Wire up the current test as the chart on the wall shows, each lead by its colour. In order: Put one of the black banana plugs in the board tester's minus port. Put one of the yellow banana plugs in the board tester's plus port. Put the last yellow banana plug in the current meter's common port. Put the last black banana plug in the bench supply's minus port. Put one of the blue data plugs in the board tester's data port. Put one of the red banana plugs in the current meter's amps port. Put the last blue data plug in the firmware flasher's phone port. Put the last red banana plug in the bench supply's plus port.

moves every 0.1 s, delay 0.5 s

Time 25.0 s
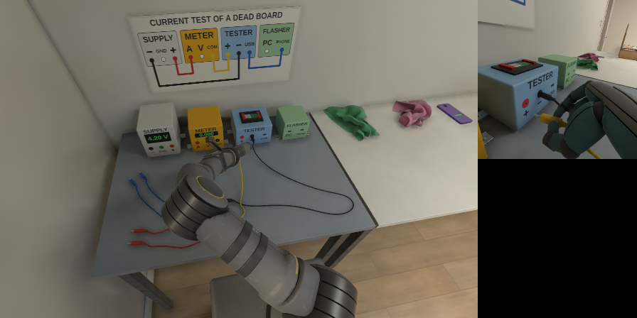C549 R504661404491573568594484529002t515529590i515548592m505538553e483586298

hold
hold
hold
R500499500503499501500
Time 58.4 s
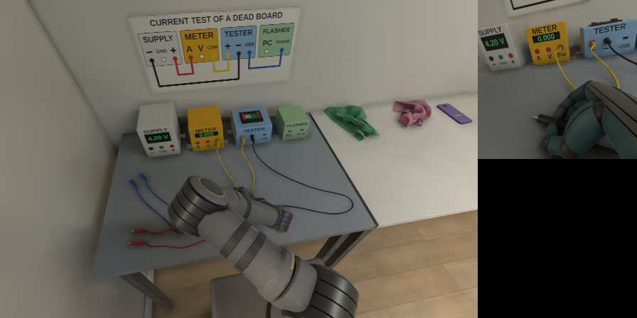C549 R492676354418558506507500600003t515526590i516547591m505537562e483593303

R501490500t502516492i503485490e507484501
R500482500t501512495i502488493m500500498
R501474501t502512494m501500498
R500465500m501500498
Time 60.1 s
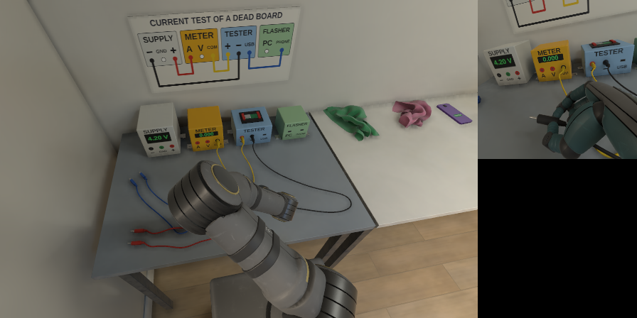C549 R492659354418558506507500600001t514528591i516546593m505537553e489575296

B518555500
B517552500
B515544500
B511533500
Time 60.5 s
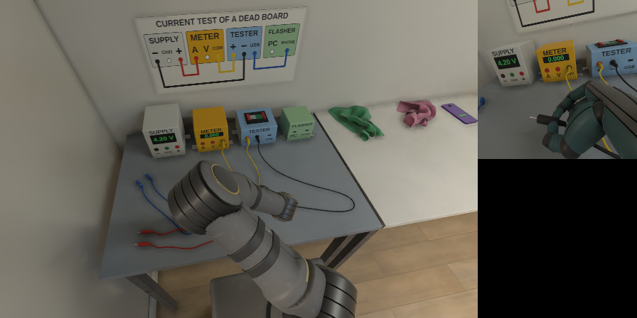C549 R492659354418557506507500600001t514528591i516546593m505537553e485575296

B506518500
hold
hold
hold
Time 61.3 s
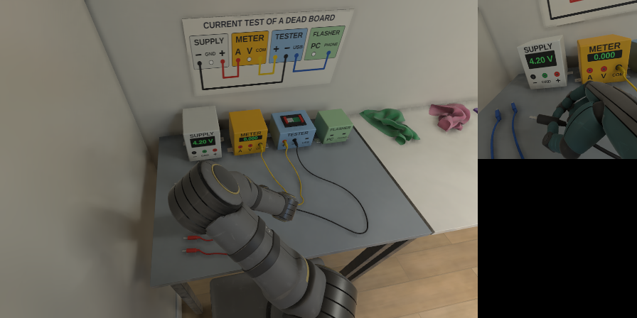C549 R493658354418557506507500600001t514528591i516546593m505537553e490575296

R497492505499504500500
R493484511499509500500
R485479522498519499500
R480479529497527499500
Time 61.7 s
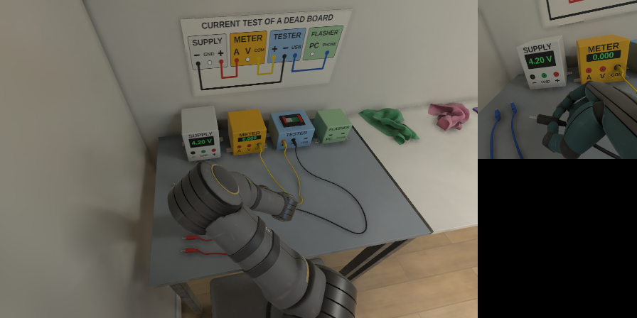C549 R492658354418557506507500600001t514528591i516546593m505537553e489574296

R479486529495529499500t502513493i502487491m500501499e496486457
R481493524495527500500t502516492i503485490e468520449
R482496521496524500500t502518490i503483487e456541448
R480496521498523500500t503520488i504481485e460545452
R475499525498528501500t504522486i505480483e472539462
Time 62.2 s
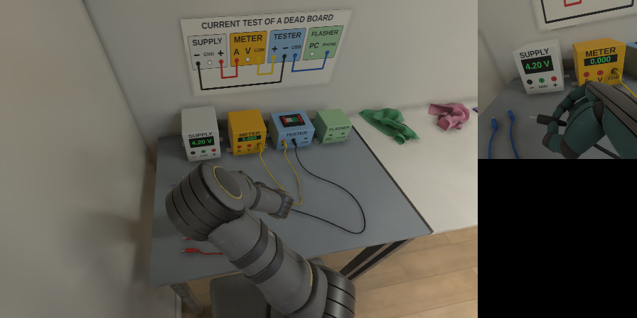C549 R489654359420558515520501598001t514528591i516546593m505537553e491567287

R470504528497534501500t504524484i505478481e481532476
R466511528496539501500e488522494
R465515525495541502500e494512514
R465519520495541502500e499506532
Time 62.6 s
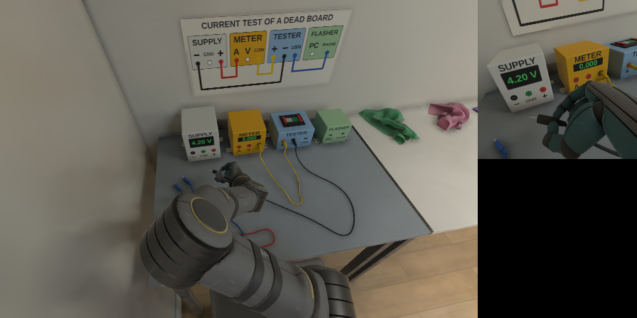C549 R484652367427560532545507589002t514528591i516546593m505538553e484571275

R467520517496540503500e501508545
R471519515497536502500t504522485i505479482e502514549
R477518514498529502500t503518489i504482486m500500499e502521547
R484515515498519502500t502514492i503486490e503521540
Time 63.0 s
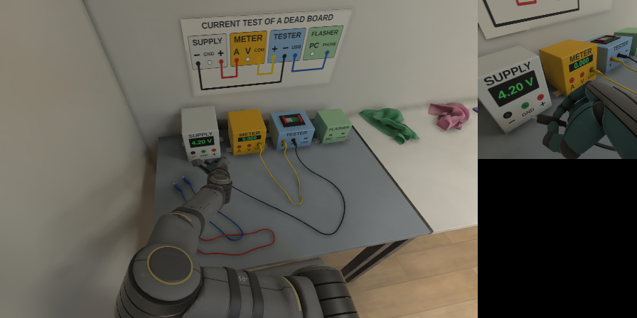C549 R474653378444562556576511564002t514528591i516547593m505538552e476583268

R490512515499510502500t502511494i503488492e504516532
R494507514e505509522
R497504511m500500501e504506516
R499502507500500500500e503503509
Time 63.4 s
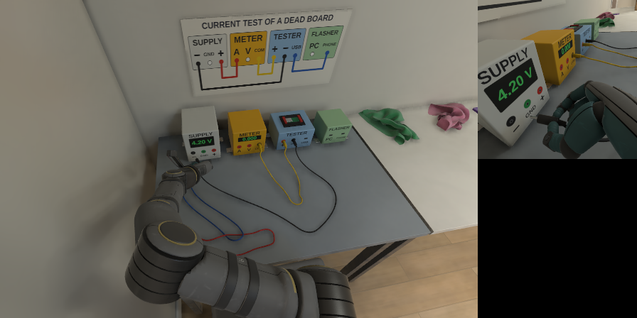C549 R464661384471564572596516525001t514528591i516547593m505538552e476587283

hold
hold
hold
hold
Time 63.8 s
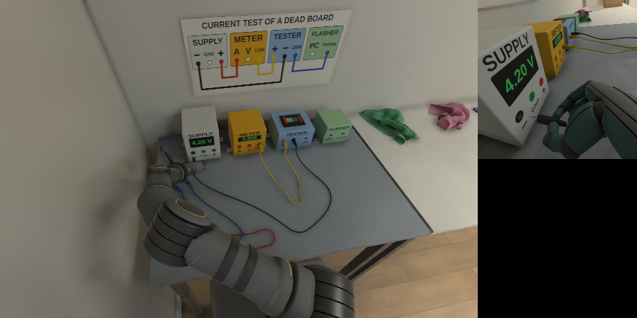C549 R461664388479564574598517512002t514528591i515547593m505538552e477591290

R500499502
R499499504
R499499506e504501508
R499499507e505500509
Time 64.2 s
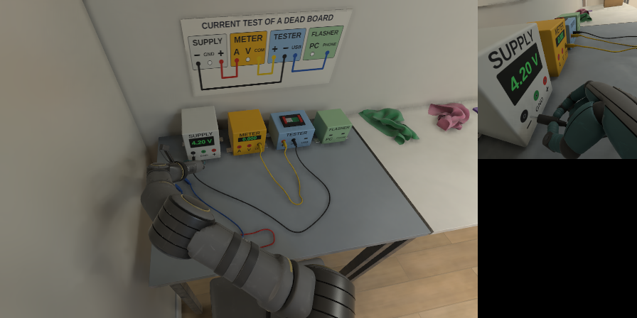C549 R460665389479564574598517512002t514528591i515547593m505538552e478591292

R499499507e505500510
R499499506e504501509
R500500504
hold
Rt501513493i503487491
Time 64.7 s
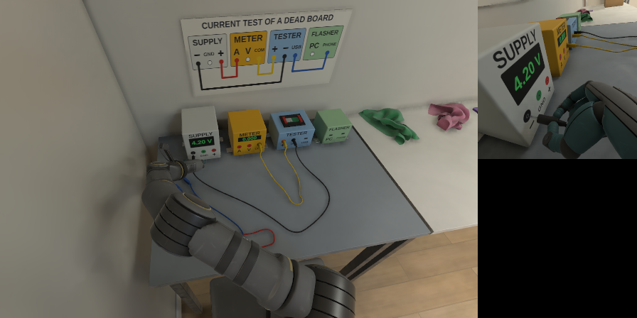C549 R460665391479564574598517512002t514528591i515547593m505538552e479592294

Rt502515492i504485489
Rt502517490i504483487
Rt503519488i505481485
R500499502t503522485i505479482
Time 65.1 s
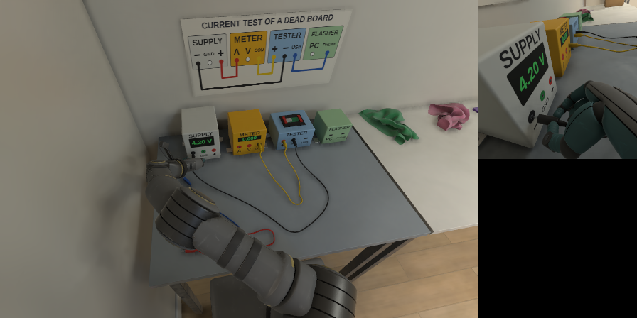C549 R459665392479564574598517512002t514528591i515547593m505538552e480592297

R500499504499500500500t504523484i506478481
R500499506e505500508
R500499508499499500500e506500510
R499499509e506501511
R499499510e505503510
R499498510e505503510
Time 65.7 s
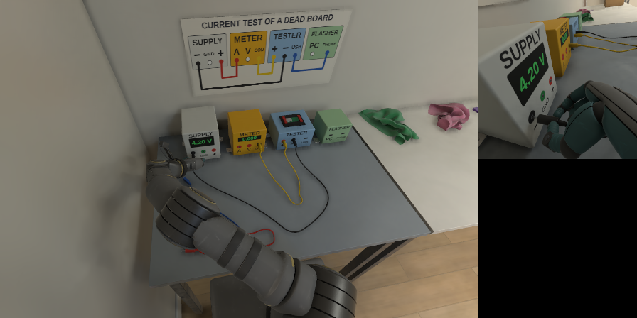C549 R459665392479564574598517512002t514528591i515547593m505538552e480592297

R499499511e505504509
R499499512e504506510
R498499512
R499499512
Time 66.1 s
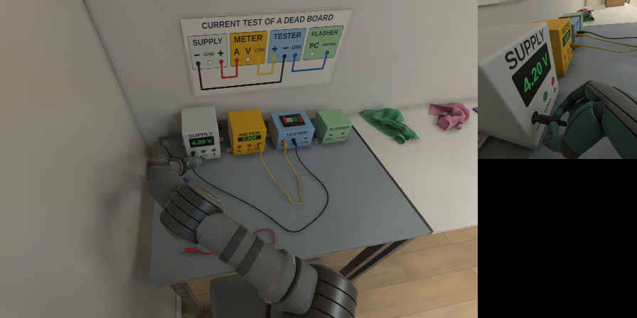C549 R459665394479565573598517513001t514528590i515547593m505538552e482592300

hold
hold
hold
R500498505
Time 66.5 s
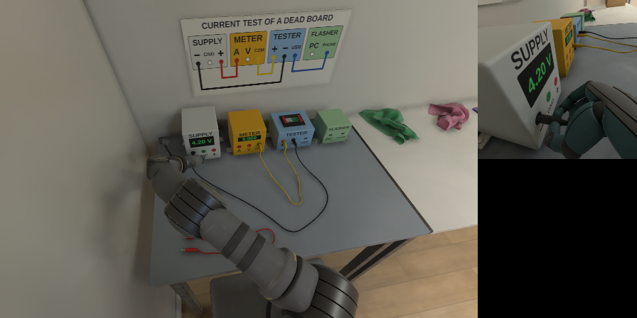C549 R459665396479565573598517512001t512529590i515548593m505538552e483593302

R501498503
R501498501
R501498499
R501498498
hold
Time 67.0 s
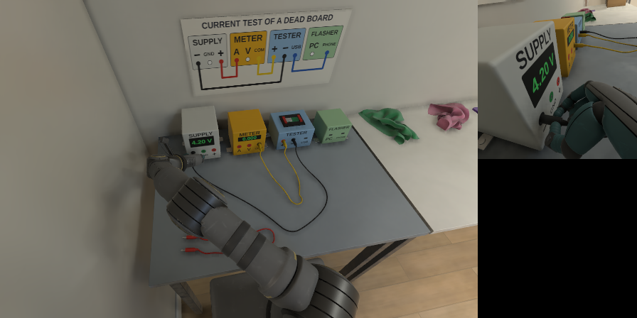C549 R458665397479565573598517512001t512529590i515547593m505538552e483593303

hold
hold
Rt504518489i504482486
R501498500t501507497i501493496
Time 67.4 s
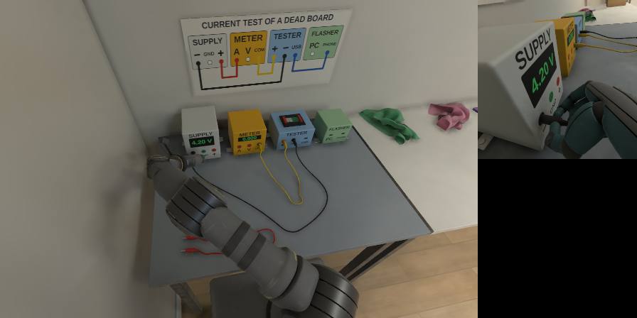C549 R459665396479565573598517513001t512529590i515547593m505538552e483592302

Rt500499500i500501500
Rt500498500
Rt500498500i500502500
Rt500497500i500502500
Rt500495500i499507499m500500501
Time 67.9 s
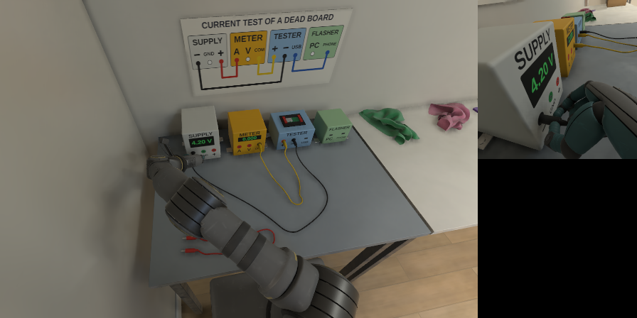C549 R459664395479565573598517513001t513529590i515547593m505538552e483592301

Rt501493501i499509499m500499505
Rt501496500i499506498
Rm500500505
Rt501501500m500500505
hold
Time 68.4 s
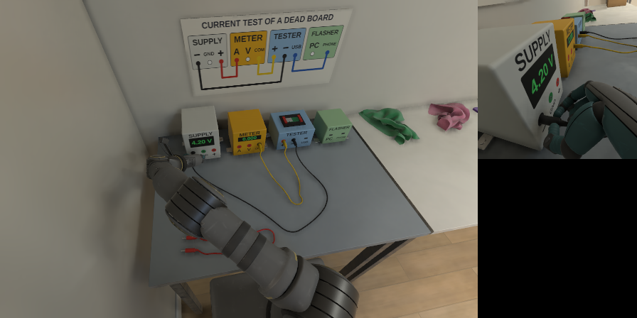C549 R459664396479565573598517513005t512527590i515550593m505538553e483592301

R501499500m500499503
R501498501m500500502
R501497501m500500502
R502493500m500500502
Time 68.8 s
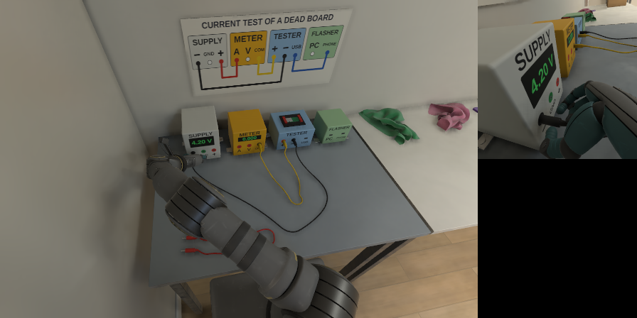C549 R459664395479565573598517513013t513521590i514557591m505537558e483592301

R503487497i500499500m500500501
R505479489
R507472482
R508471476
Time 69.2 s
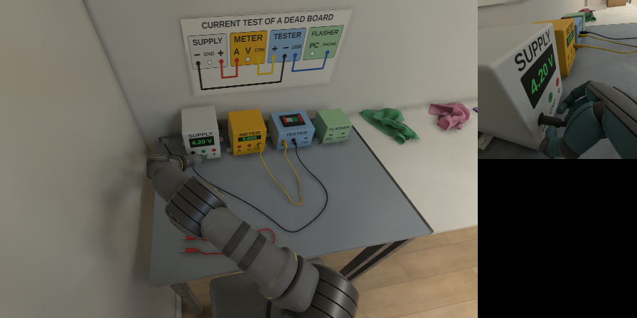C549 R459664396479565573598517513012t514522591i514557591m505537562e483592302

R508474475
R506482482
hold
hold
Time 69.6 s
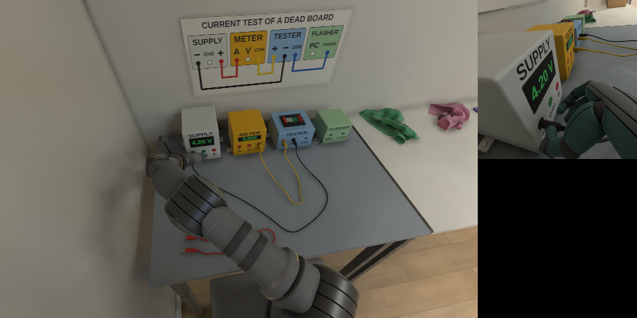C549 R459659394479565573598517513012t514522591i514557591m505537563e484586299

R501499499
hold
hold
R501496498499495499500t500502499i500498499
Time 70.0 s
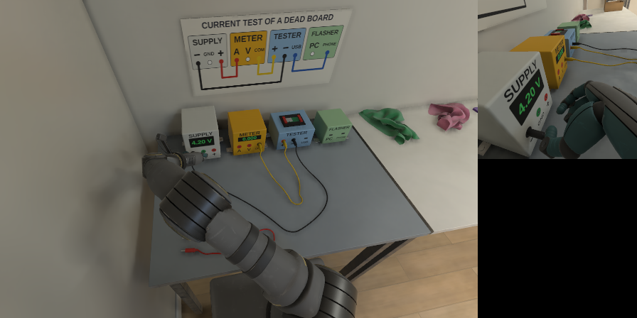C549 R461652387479565573598517513012t514522591i514557591m505537563e486577294

R502493496499488497500t501509497i501491497m500500498
R504493491498478495500t500502499i500498499m500500499e509477483
R505497486498469493500t501509497i501491497m500500498
R505505480498463492500t500497502i499503502m500500501
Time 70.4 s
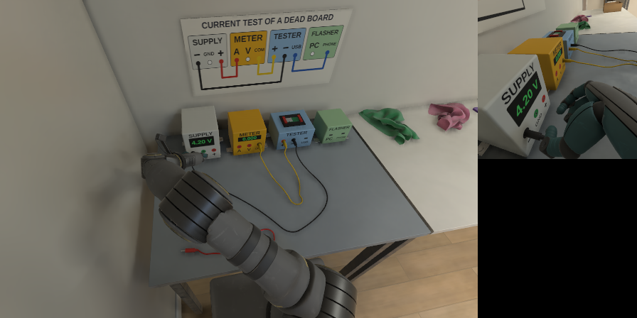C549 R461651386479565573598517513012t514522591i514557591m505537563e486577293

R505512477498462492500
R505516479498467493500t500495502
R504516483498474494500e487505473
R503514487499479495500e487508479
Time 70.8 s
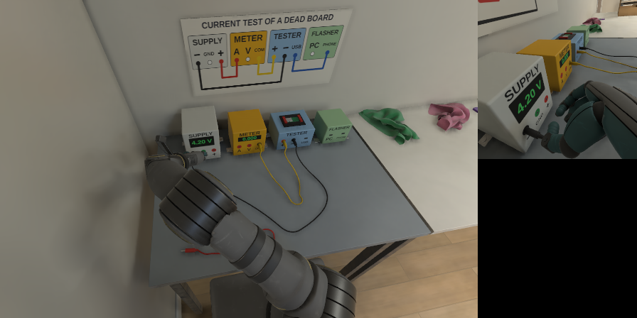C549 R462650383468567567594513532004t515527589i515552590m505537561e488571289

R504514488499482495500e497501495
R505517488499481494500
R504523488500476494500
R501524489501475495500
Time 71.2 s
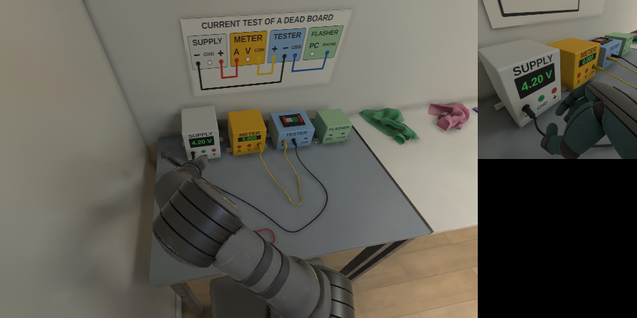C549 R462654376450571550575506566008t515525591i515554592m505536562e488568281

R498521491501480497500
R497515493500487499500
R499509496
R500504499
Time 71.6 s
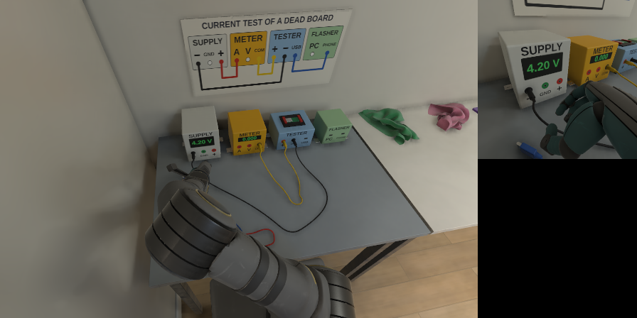C549 R464660372446575538560502580008t515525591i515554592m505537562e489567283

hold
hold
hold
R495501504500499500500e499506498
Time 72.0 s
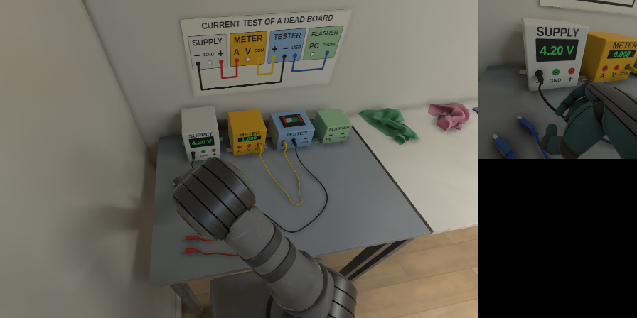C549 R463666369442577528544500590008t515524591i515555592m505537562e494566291

R488503507e496510499
R481508510501498500500
R479512512501498500500
R482517510
R487519508500499500500
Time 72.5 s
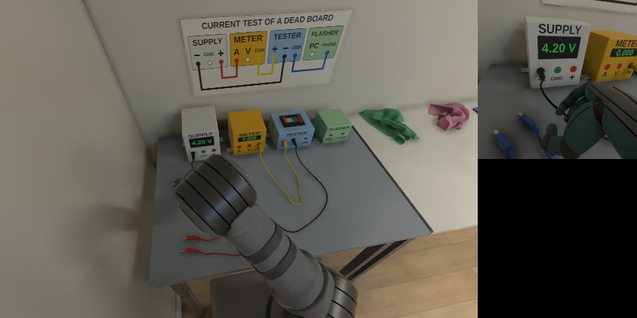C549 R463667369442577528544500590008t515524591i515555592m505537562e494567292

R493517504
R497513502
hold
hold
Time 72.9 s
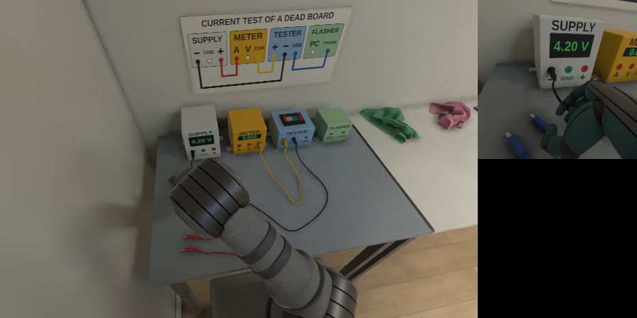C549 R456669372442577527542500591008t515524591i515554592m505537562e491571293

hold
Rt500503500i500497500
Rt500505500i501495500
hold
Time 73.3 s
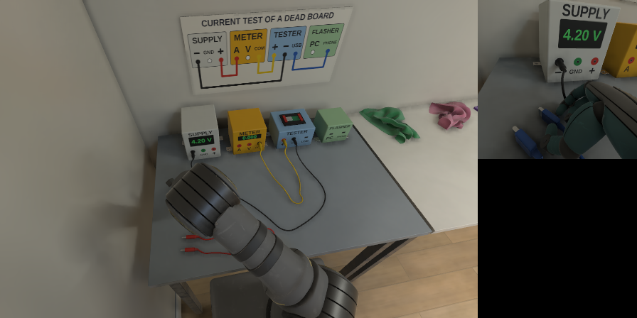C549 R454674373442577527541500591008t515524591i515555592m505537562e488575295

Ri501495500
Ri500495500
Rt500497500i500499500
Rt500501498i500496498m500500499
Rt500506497i501493496m500500497
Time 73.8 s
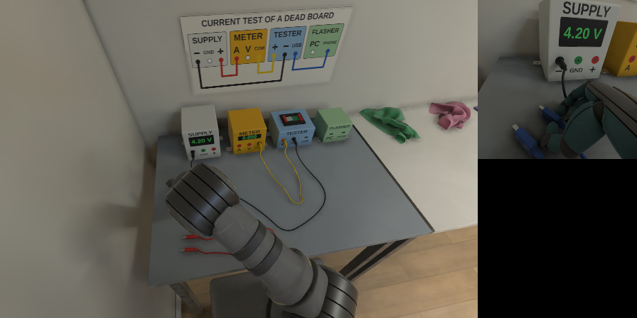C549 R454674373442577527541500591004t515528591i515552592m505536562e488575295

Rt501508496i502491495
Rm500500497
Rt501507497i501493496m500500497
hold
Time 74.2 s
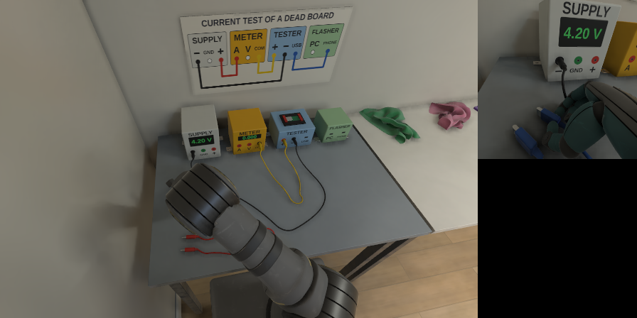C549 R454674373442577527541500591002t515527590i515548592m505536562e488575295

Rm500500497
hold
hold
Rt502513493i503487492m500501498
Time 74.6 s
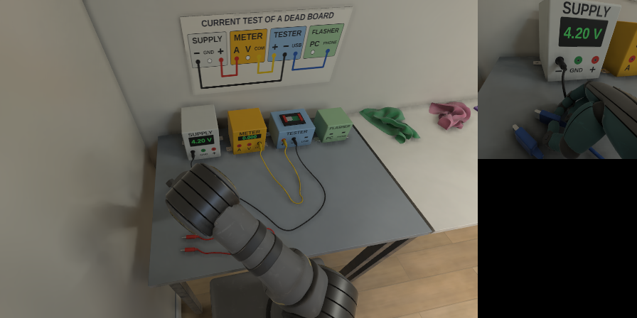C549 R454674373442577527541500591000t515529590i516547591m505537558e488575295

Rt503520488i504481486
R501497501t503522486i505479484m500501498
R501493501t503523485i505479483
R501485501
R500477500t504524484i505478481m500500499
